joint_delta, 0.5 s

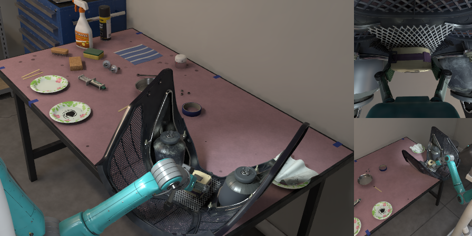R joints 23 16 106 28 -83 -32, 947 -150 62, 71 21 -68, -29 96 0, 81. Camera 173 -936 1035, 55 63 -55, 77 -63 4

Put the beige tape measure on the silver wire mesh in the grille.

R499496498498506496514
